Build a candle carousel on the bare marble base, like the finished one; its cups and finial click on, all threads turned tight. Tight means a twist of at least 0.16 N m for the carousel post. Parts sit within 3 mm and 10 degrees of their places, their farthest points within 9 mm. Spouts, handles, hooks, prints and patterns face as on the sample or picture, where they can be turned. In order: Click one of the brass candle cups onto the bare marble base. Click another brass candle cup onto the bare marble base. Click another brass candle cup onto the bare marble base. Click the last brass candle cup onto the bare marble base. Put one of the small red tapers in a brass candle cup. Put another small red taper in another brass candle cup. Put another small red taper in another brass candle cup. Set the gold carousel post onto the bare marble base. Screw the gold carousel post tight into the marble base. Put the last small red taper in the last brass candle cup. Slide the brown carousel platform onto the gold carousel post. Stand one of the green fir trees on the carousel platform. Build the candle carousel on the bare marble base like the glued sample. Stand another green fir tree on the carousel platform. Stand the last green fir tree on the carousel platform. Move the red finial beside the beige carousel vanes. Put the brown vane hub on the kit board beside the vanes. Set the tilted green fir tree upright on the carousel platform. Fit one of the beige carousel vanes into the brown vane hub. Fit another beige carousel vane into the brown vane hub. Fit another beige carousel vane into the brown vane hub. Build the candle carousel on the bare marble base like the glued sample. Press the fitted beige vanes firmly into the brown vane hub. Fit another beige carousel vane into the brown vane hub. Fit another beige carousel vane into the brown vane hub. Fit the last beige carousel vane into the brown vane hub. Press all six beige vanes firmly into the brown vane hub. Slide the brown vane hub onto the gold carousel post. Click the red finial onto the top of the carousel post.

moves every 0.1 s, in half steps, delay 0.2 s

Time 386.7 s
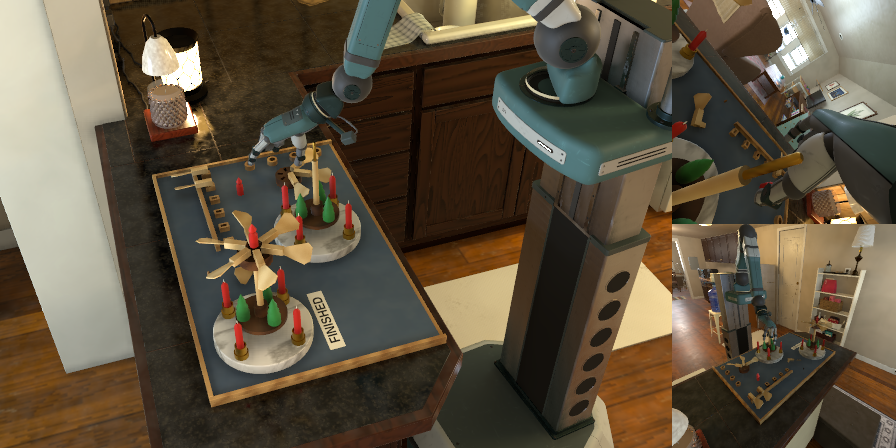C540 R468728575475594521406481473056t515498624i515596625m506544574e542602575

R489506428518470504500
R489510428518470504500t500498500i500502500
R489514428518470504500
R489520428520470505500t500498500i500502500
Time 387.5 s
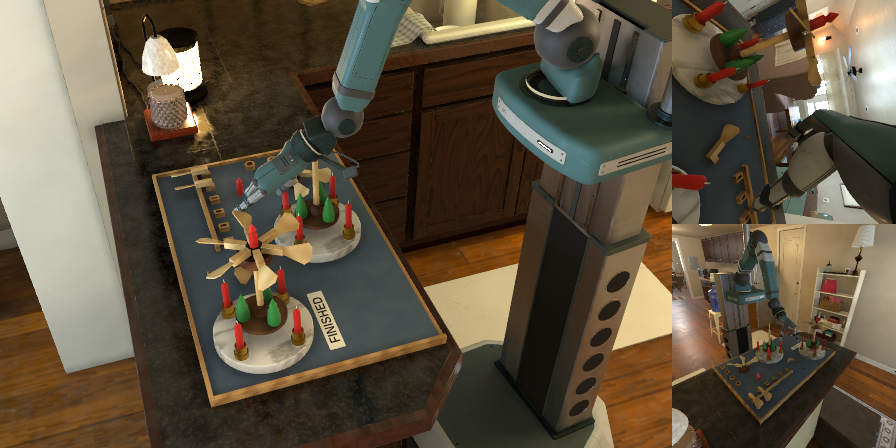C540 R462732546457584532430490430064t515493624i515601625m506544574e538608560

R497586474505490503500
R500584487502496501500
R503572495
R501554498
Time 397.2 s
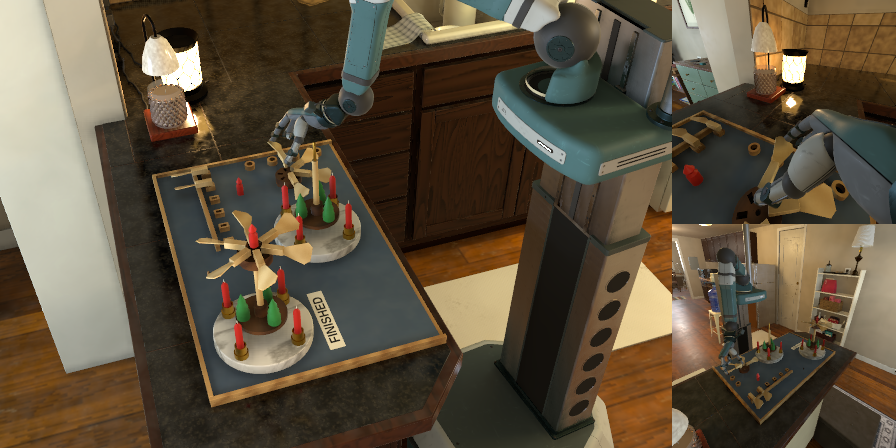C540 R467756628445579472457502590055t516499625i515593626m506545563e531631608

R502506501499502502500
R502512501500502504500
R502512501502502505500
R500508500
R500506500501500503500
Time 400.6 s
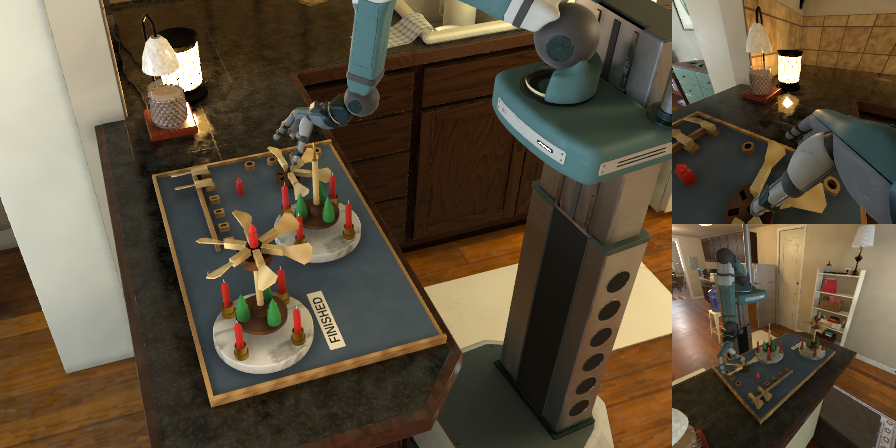C540 R470756629444578474459501591068t516490624i515603625m506543573e531631609

R496468498504496497500t499502501i500499501
R493468496509490496500
R490480493515484492500t500503501i500497501
R486490493520478488500t500507502i500494502
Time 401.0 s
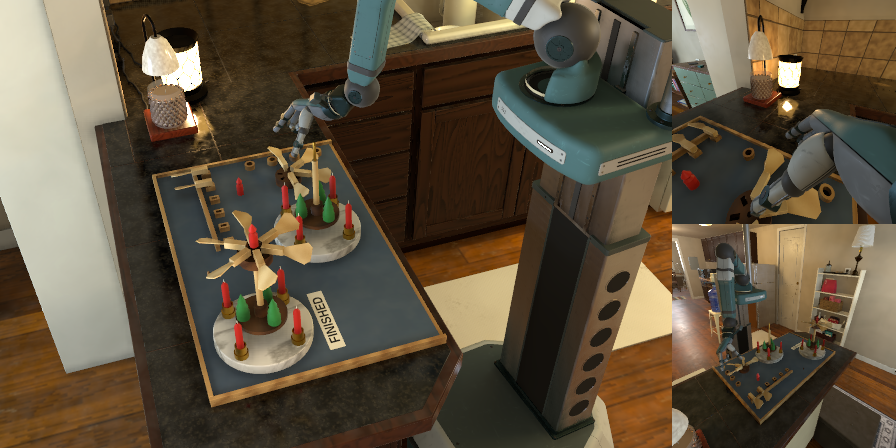C540 R470750629445580474457500590067t515491624i515603625m506543574e533626608

R484496492521476486500t500502500i500499500
R483500489520476488500t500503501i500498501
R483500489521476488500t500498499i500502499
R483502489521474488500t500501500i500498500
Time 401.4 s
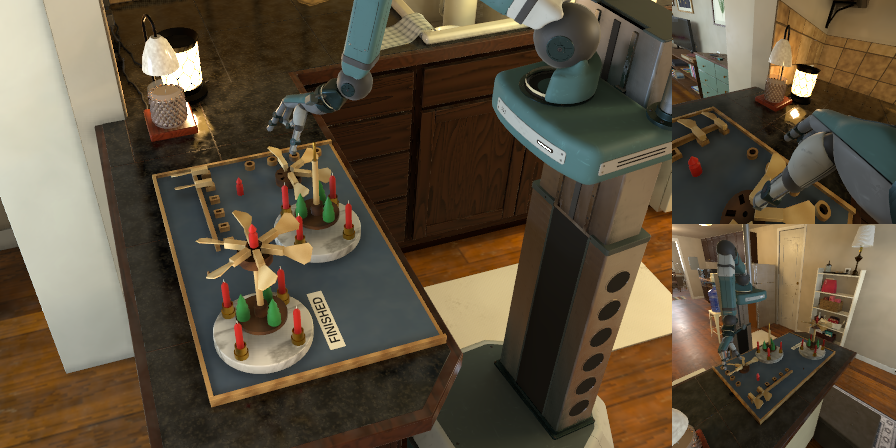C540 R468749628457587478443492582060t515496625i515598626m506543574e534623606

R485502490521474488500t500509501i500491501m500500498
R484500492521474488500t500501500i500502499m500500501
R485500490520476488500t500500499i500506498m500500501
R485502490520476488500t500498498i500509497
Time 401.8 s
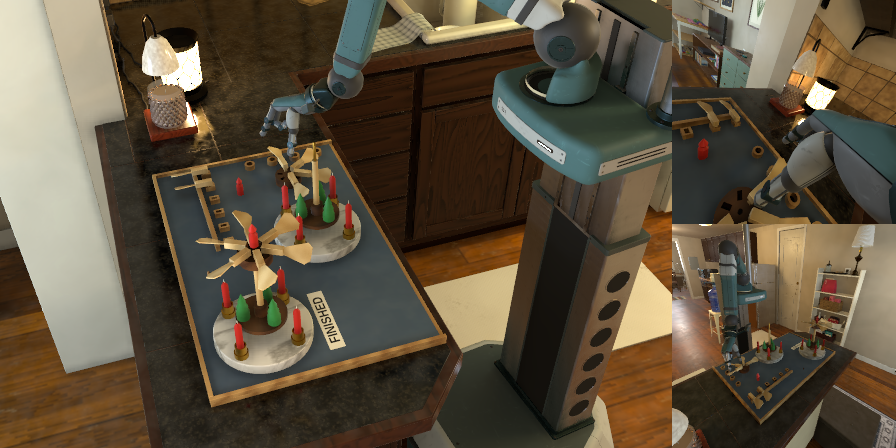C540 R465749626468594486428486568051t515500626i515589628m506543573e533623605

R485502490521474488500t500501499i500503498
R486502488521474488500t500503500i500500498
R485502490521474490500t500505501i500504499m500500499
R487506491518478491500t500502500i500508498m499500500
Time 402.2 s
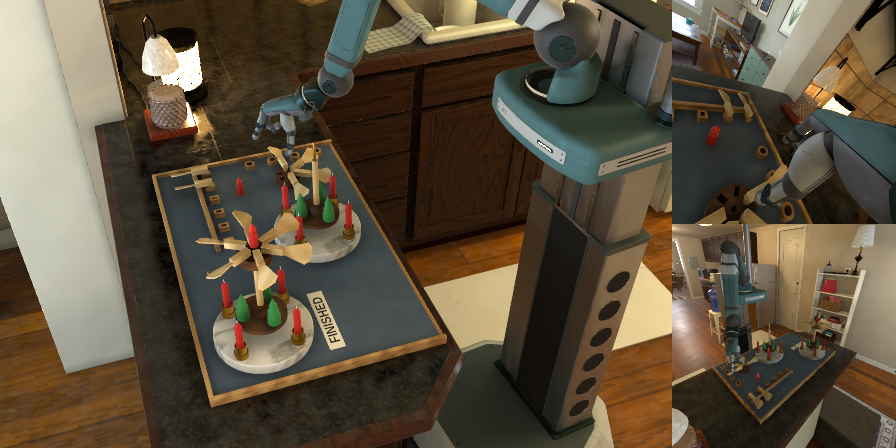C540 R462750624479598496415484550053t515499624i515592628m506543574e532623603

R488510492513482493500t500502500i500501499m499500500
R494512495507490495500i500498499m500500501
R499512497503496499500m501500500
Ri500497500
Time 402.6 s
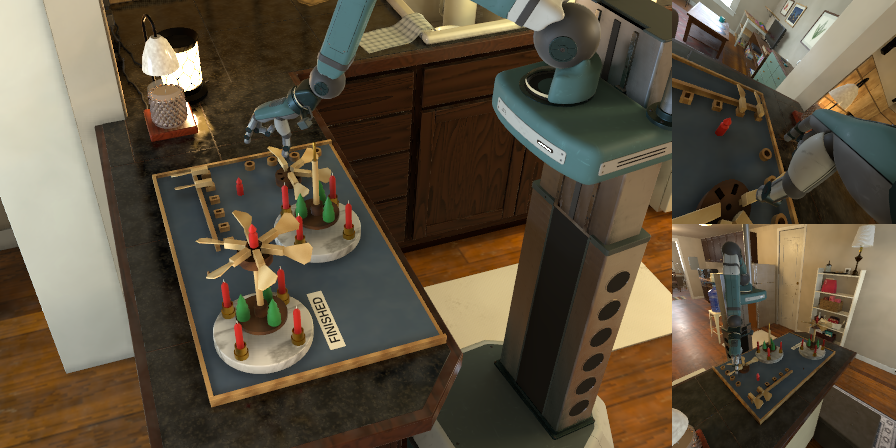C540 R460751623485599505408484535051t515503625i515595626m505543574e531624601

Rt500507500i500493501m500500499
R500500500500500500500t500500499i500498500m499500500
Rt500505500i500494500m500500499
Rt500496500i500502499m500500501
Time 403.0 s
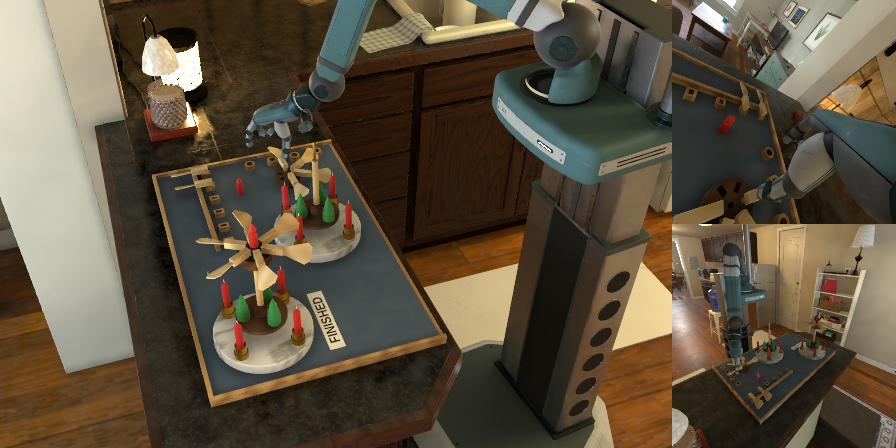C540 R460753623485599505407484534045t515506625i515589626m506543574e530625601

hold
hold
Ri500501500
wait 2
R499500502
R499502502
R499506502
R500508500
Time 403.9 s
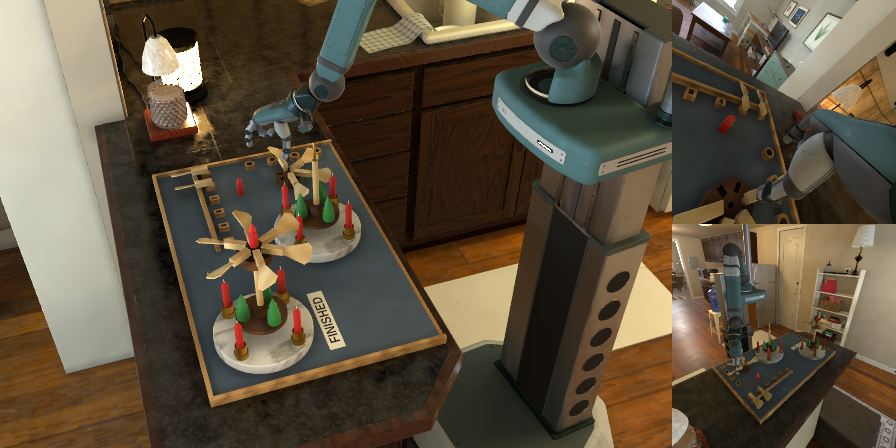C540 R460753623485599505407484534049t515503625i515591625m506543575e530625601

R500514500
R500518500
R500518500
R500516500t500501500
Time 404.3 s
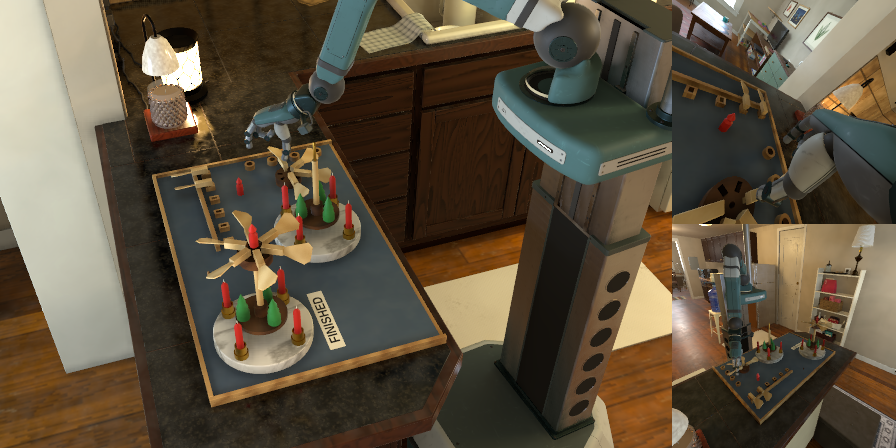C540 R459754623485599505407484534049t515503625i515591625m506543575e530627601

R500518500
R500518500t500503500
R500500500
R499480502t501503500
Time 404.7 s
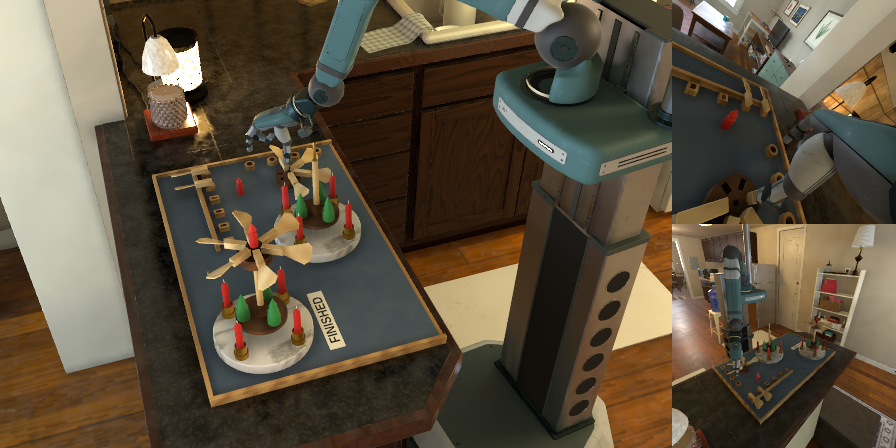C540 R459756623486599505407485534051t515501624i515591625m506543575e529629601

R499476502
Rt501500500
Rt500499500
hold
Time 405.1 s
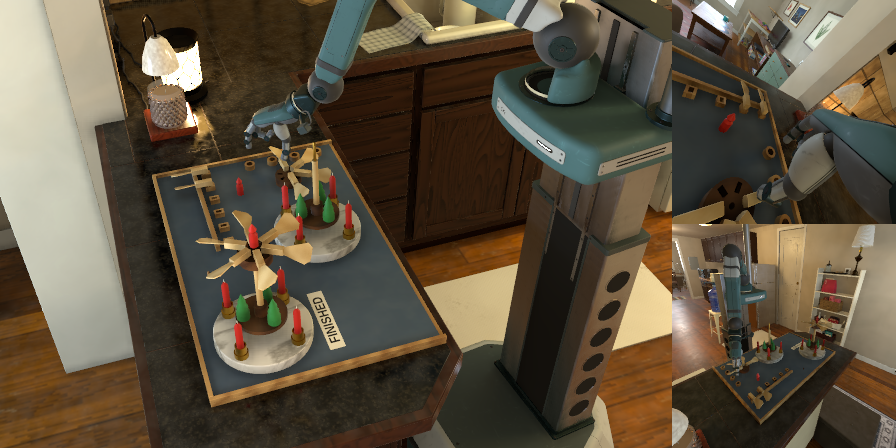C540 R459754623485599505407485534048t515504624i515591625m506543575e530626601

hold
hold
R502496501
R502492501
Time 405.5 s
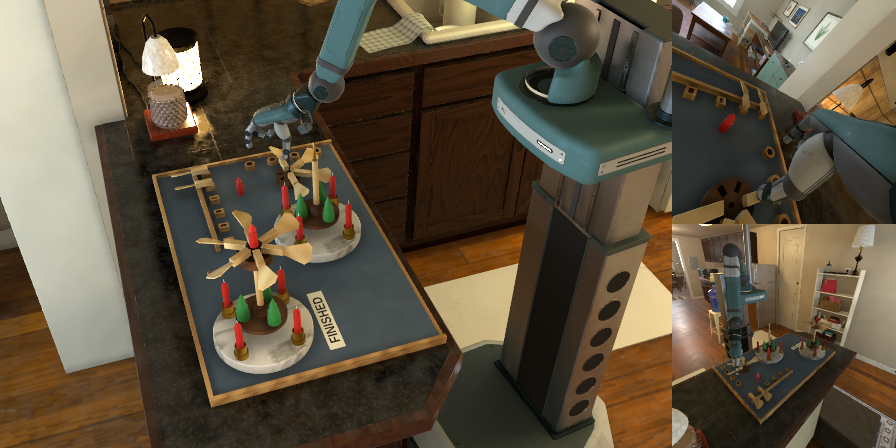C540 R459753623485599505407484534049t515503624i515591625m506543575e530626601

R511494505
R525496508502502501500
R544500515501506503500
R561506522500508504500
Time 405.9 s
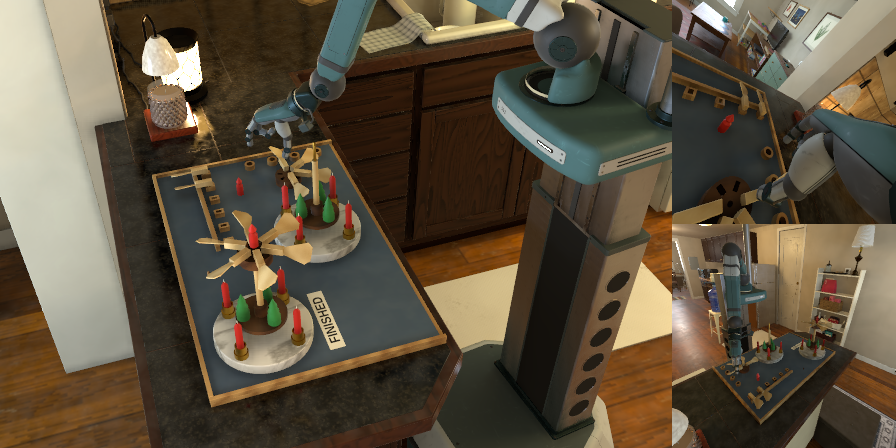C540 R460752623485599506407484534049t515503624i515591625m506543575e531625601

R567508522502510505500
R563506521503508504500
R547506517501506503500
R534510513502506501500
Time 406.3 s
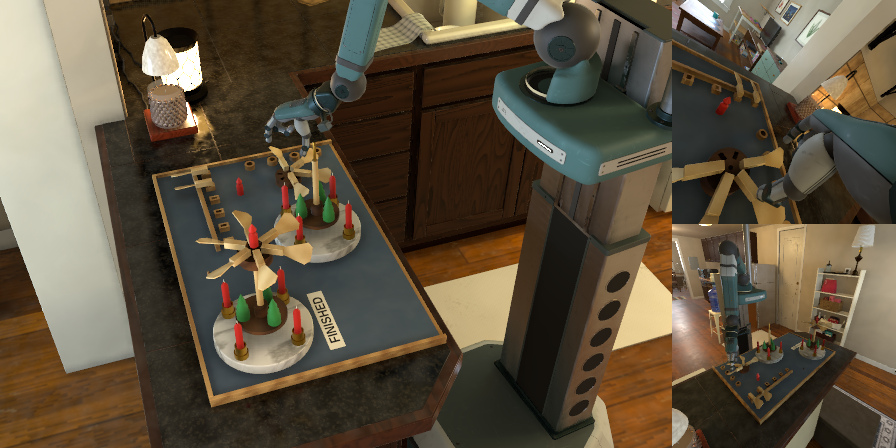C540 R472753627483598507410481539049t515503624i515591625m506543575e533623605

R519516507
R506520505
R500524504
R496524504
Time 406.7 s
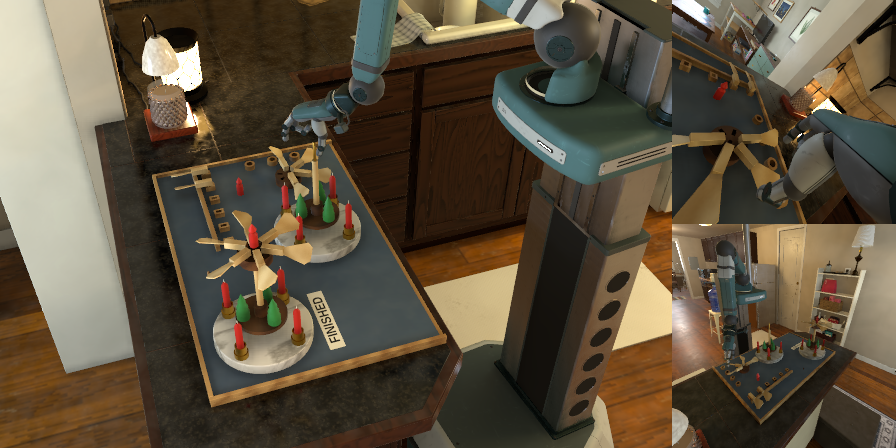C540 R480755630481598509412479542049t515503624i515591625m506543575e534624607

R487518512500502500500
R481510520
R475502523500502500500
R473500522
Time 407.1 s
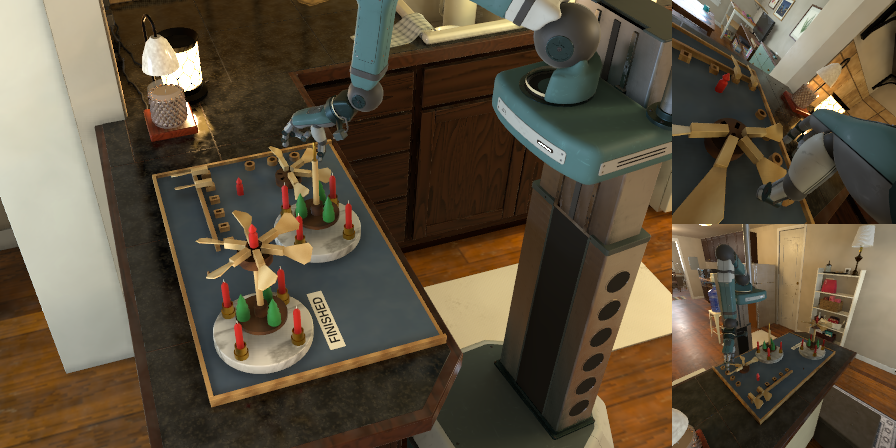C540 R479760631482598509412480542049t515503624i515591625m506543575e533628609

R480500517500502500500
R488500510
hold
hold
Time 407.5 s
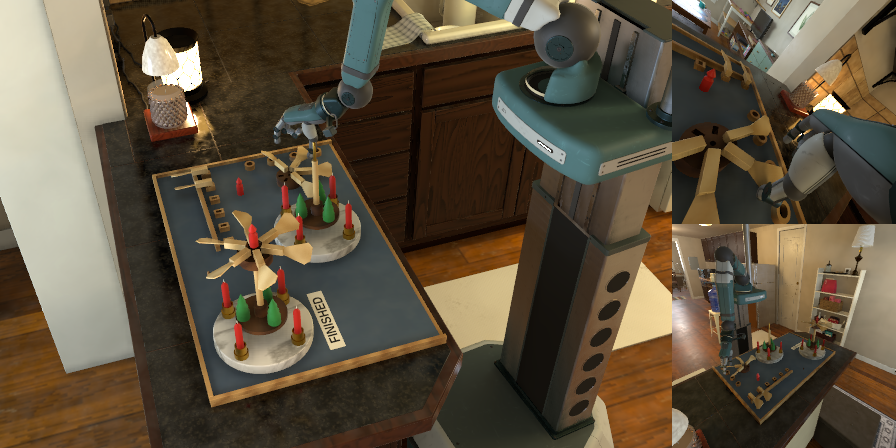C540 R474760635482598509412480544049t515503624i515591625m506543575e532630610

hold
R500494500
R500486500
R496474498500498500500
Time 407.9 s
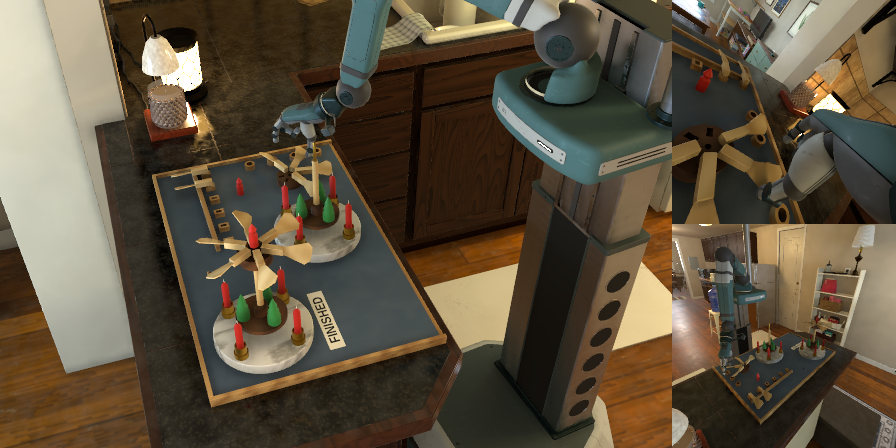C540 R473760636482598509412480544049t515503624i515591625m506543575e532630610

R489466495503496499500t500499500i500501500
R475468487504490496500
R461474476506484492500t500498500i500502500
R443476467509478491500
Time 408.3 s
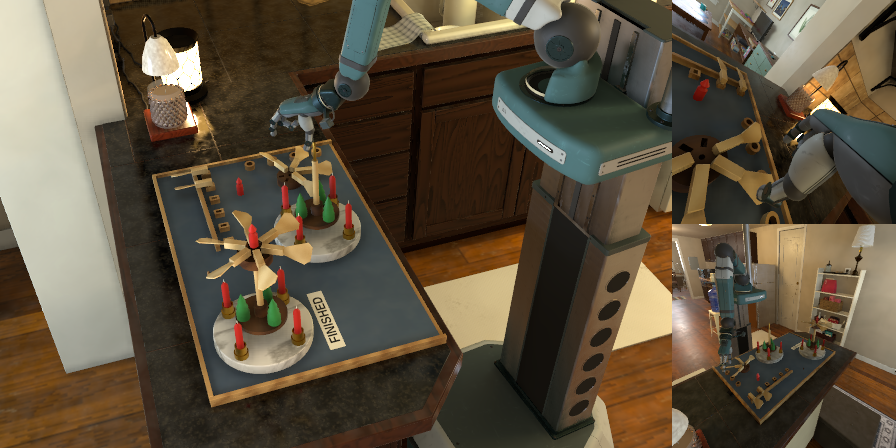C540 R472754635482598510411480542050t515503624i515591625m506543575e534626609

R433476460513472488500t500497500i500502500
R427476454513470487500
R423480452513470488500t500497500i500502500
R421488452514470489500i500502500
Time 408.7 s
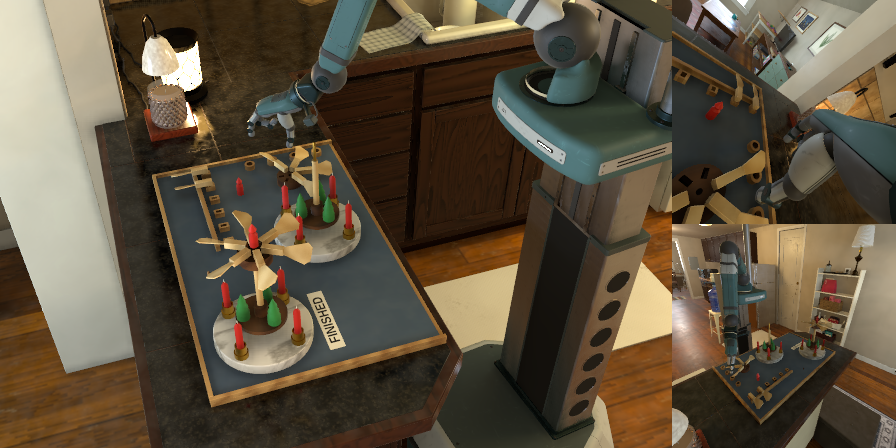C540 R459749628488598515404485524053t515500624i515593625m506543575e532623603

R422496450514468489500t500498500i500503500
R422504450514470489500
R422512450514470489500t500498500i500502500
R422520450514470489500
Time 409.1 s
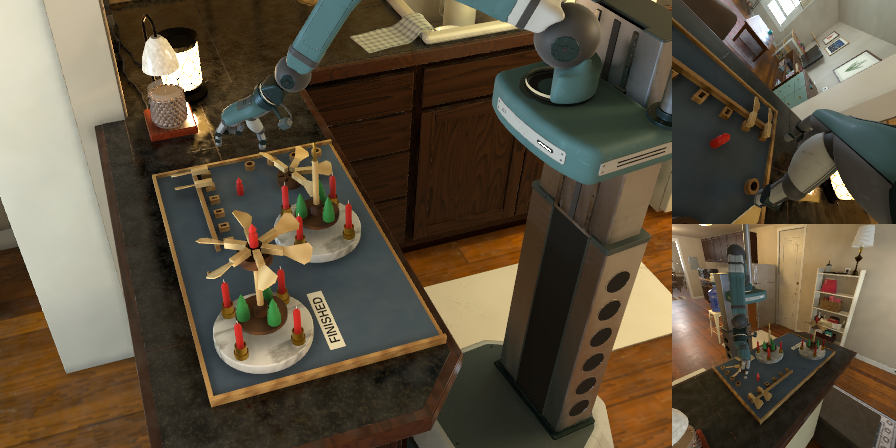C540 R443747619492597523400492500057t515498624i515597625m506543575e528627596

R424524451515470492500t500498500i500502500
R432524457513474493500i500501500
R443522462510478494500t500499500
R458522472508484497500
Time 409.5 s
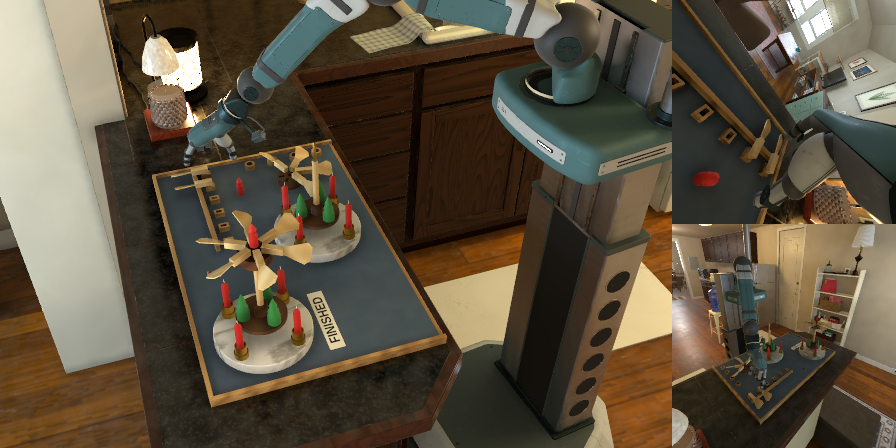C540 R427751609494595532403501478061t515495624i515599625m506543575e522639590

R474520480504490500500
R487516491502496501500
R496510496
hold
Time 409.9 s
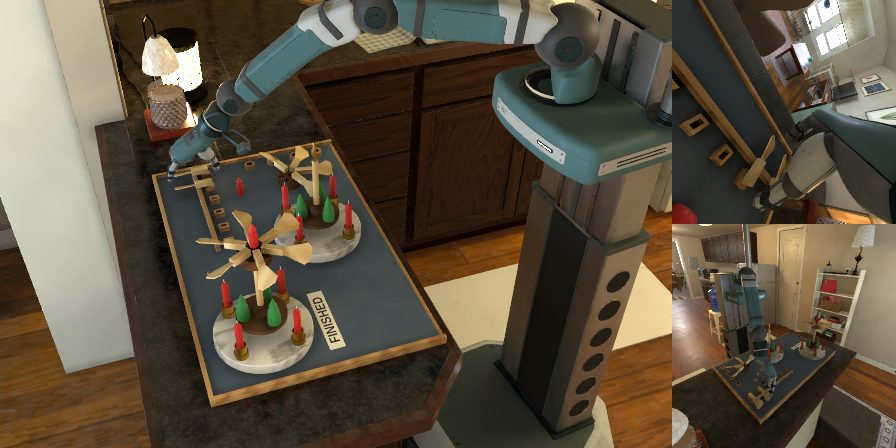C540 R419756604493593536405505468061t515495624i515599625m506543575e520652587

R500502500500500500500
R500500500
hold
hold
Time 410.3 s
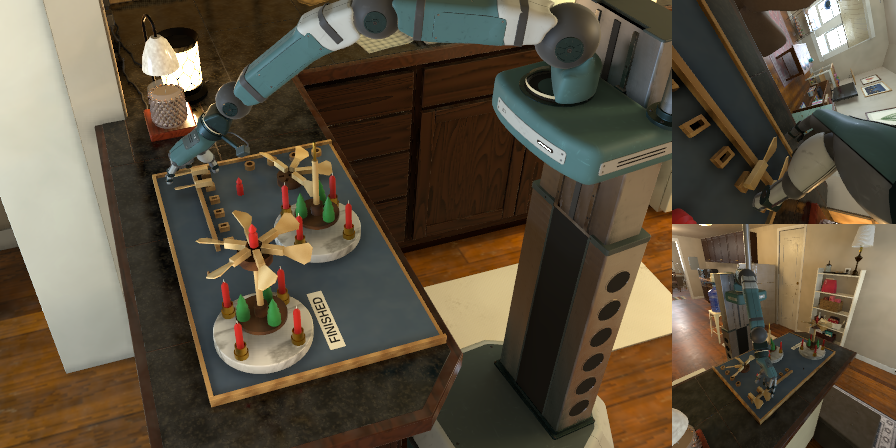C540 R419757604493593536405505468061t515495624i515599625m506543575e519654587

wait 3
R500506500
R500512500
R500522500
R500528500
R500524500498502499500
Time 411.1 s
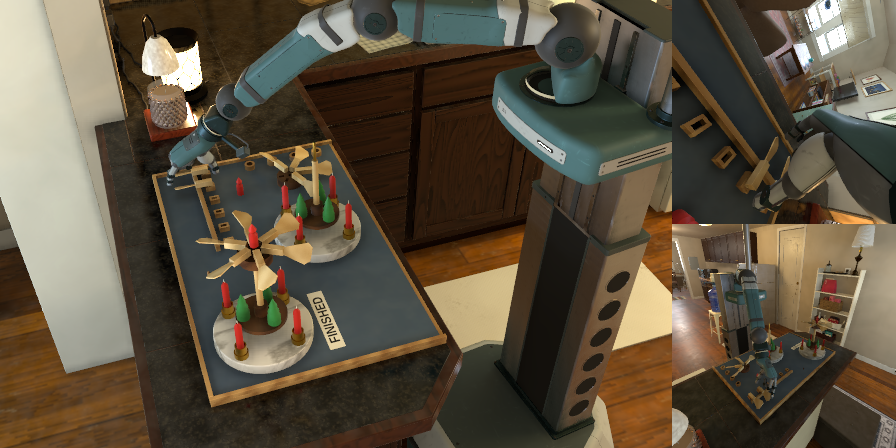C540 R419758604493593536405505468061t515495624i515599625m506543575e519655587

R500512500
R500506500
hold
hold
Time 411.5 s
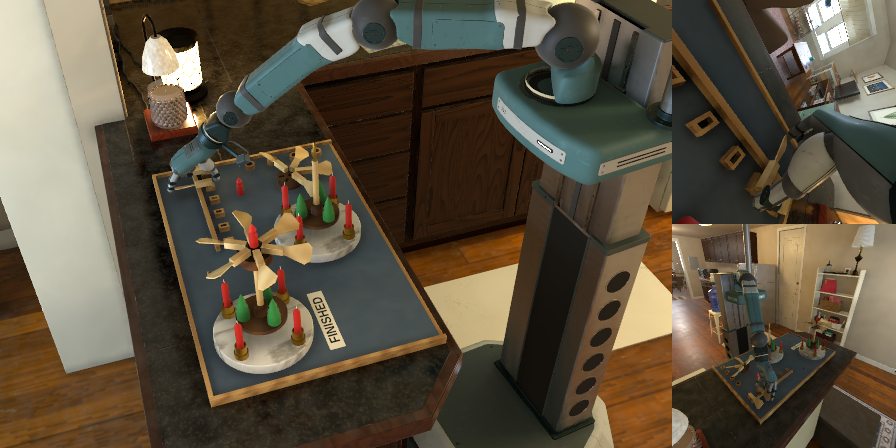C540 R419762604494593535405506469061t515495624i515599625m506543575e519659587

Rt500506500i500495500
hold
Rt500506500i500495500
Rt500504501i500497501m500500499
Rt500510502i500490502m500500497
Rt501516502i501484502
Rt501517501i501483501m500500497
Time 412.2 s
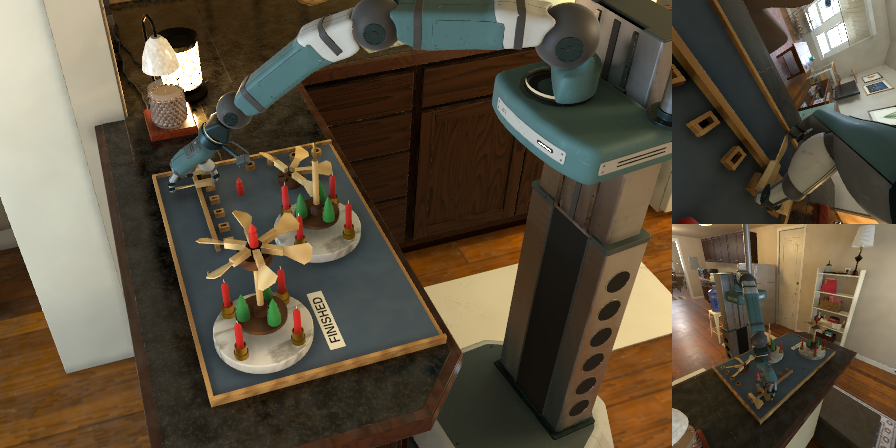C540 R419763604494593535405505469056t515499624i515596625m506543575e519660587

Rm500500497
Rt500516500m500500497
Rm500500497
R500498500m500500497
R500494500
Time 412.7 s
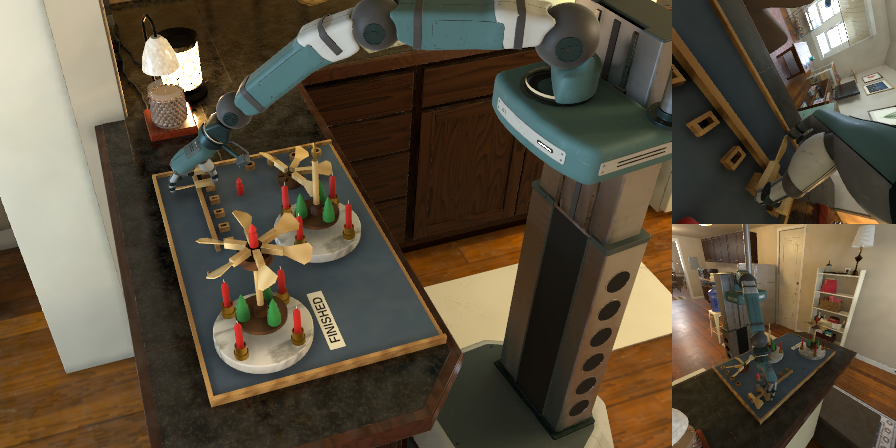C540 R419763604494593535405505469054t515500625i515594626m506544569e519660587

R500486500m500500497
R502476501
R505466503m500500497
R518470504
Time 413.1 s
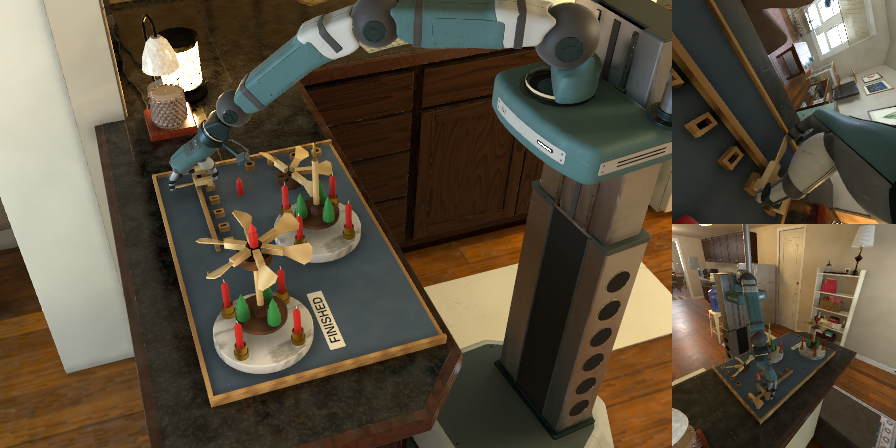C540 R419761604494593535405505469054t515500624i515594626m506544566e519658587

R533478505500502500500
R555486507t501516501m500501499
R574492513500504500500
R587494514498506499500
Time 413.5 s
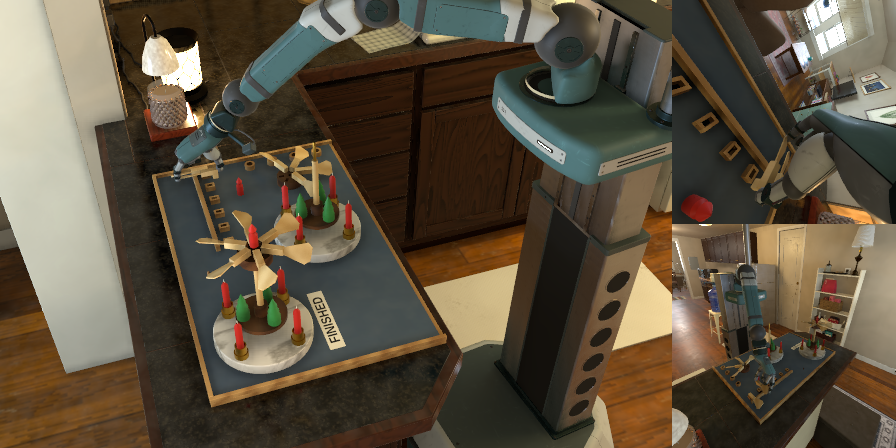C540 R424755604493593535405505469054t515500624i515594626m506544563e520649587

R593496515498506499500
R593496515498506499500
R587496514499506497500
R572498514499506497500
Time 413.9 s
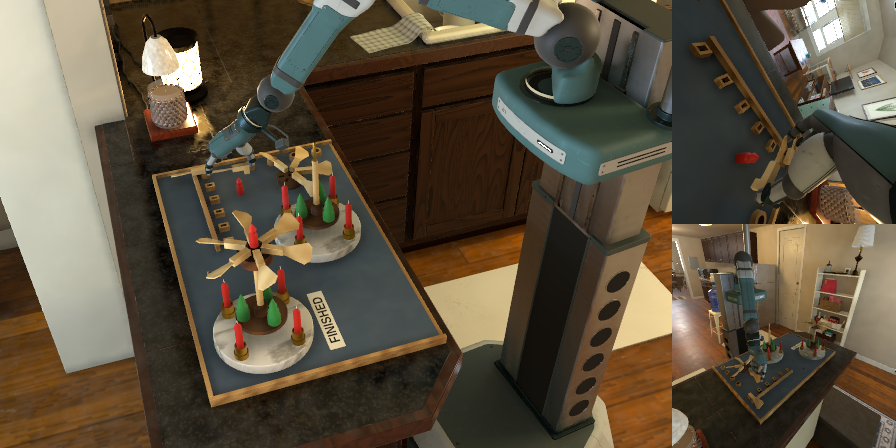C540 R442754607494593535404504473055t515500625i515594626m506545563e524634589

R557500511
R538508508500502500500
R524512505500502500500
R512514504
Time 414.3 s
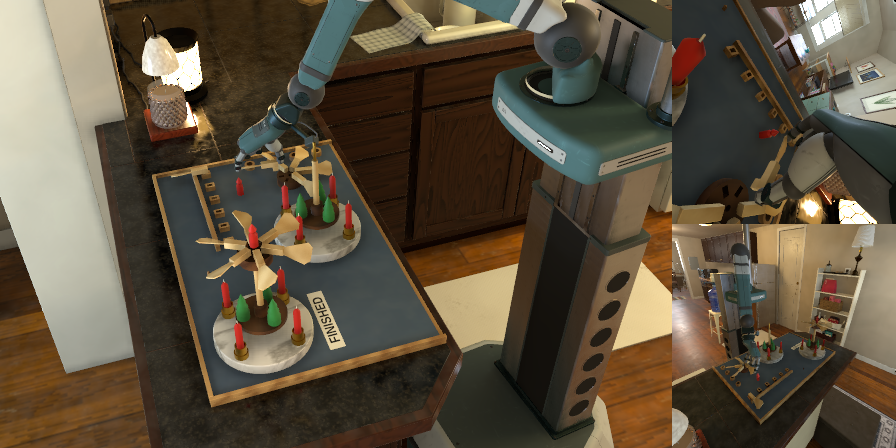C540 R457753609496594535403505476055t515500625i515594626m506545563e528625591

R504510502
R499506502
hold
hold
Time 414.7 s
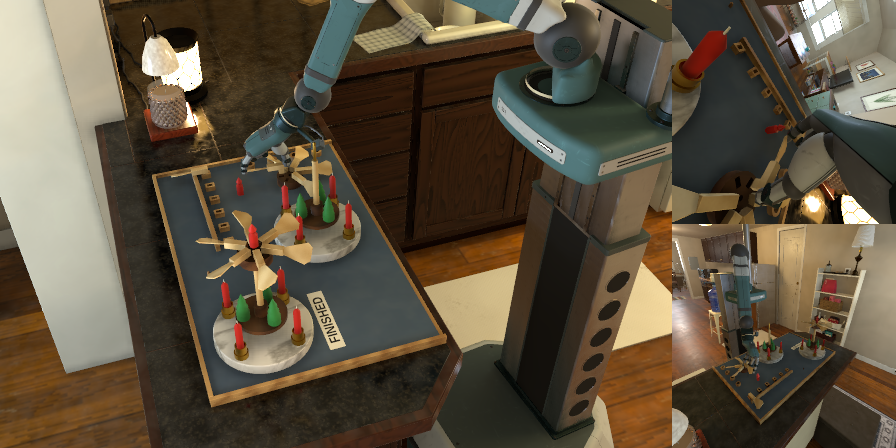C540 R459756609496594535403505477055t515500625i515594626m506545563e528626592

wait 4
R501504498501500503500
R503506499502500505500
R503508499502500505500
R500508500
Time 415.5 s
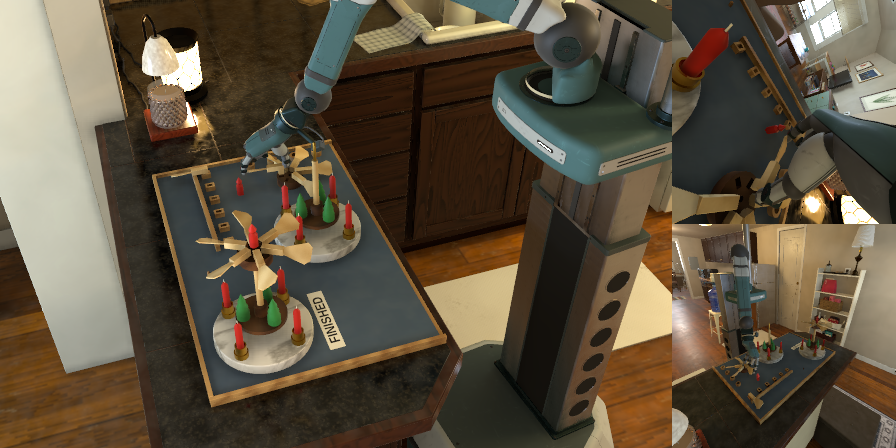C540 R459757609495593535403504477055t515500625i515594626m506545563e527626592

R500508500
R500508500
hold
hold
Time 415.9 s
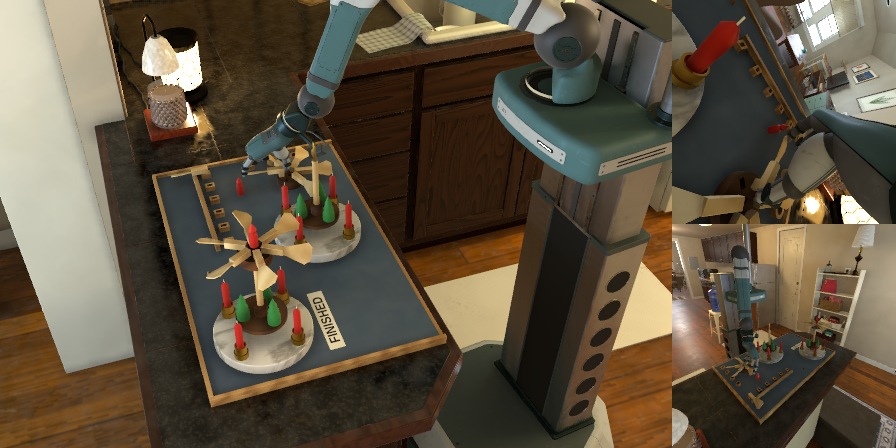C540 R459758609493593536403502477055t515500625i515594626m506545563e527628592

hold
R500504500499500502500t502523500i501478500
R502506501500502504500t502525500i501476500
R502508501500502504500t502526500i501475500
R503512499500500504500
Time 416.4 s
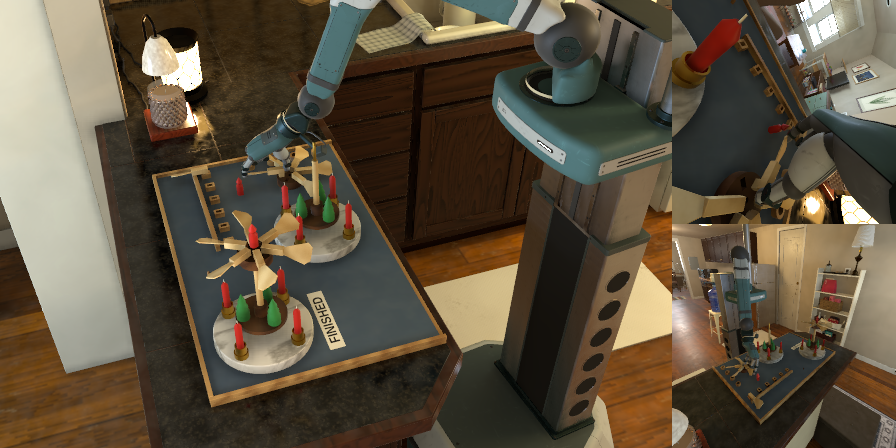C540 R459758609493593536403501477054t515500625i515594626m506545563e527628592

R503516499500500504500
R501518498
R500510500
hold
